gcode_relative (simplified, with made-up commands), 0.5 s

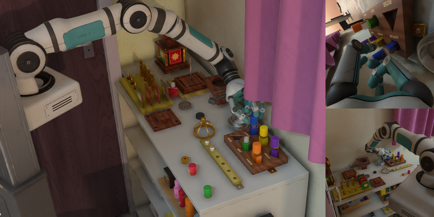R 606 -439 85, -33 -78 -53, 94 -23 -24, 31, tips 0 -27 147, -22 7 87, -9 -14 111, -16 22 147, -39 -13 146. Base. Camera -594 -1286 1115, 57 61 -55, 69 -72 -8

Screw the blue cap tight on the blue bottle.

G91 G1 X-2.6 Y0.4 Z1.1 A0.1 B0.7 C23.6 S32.9
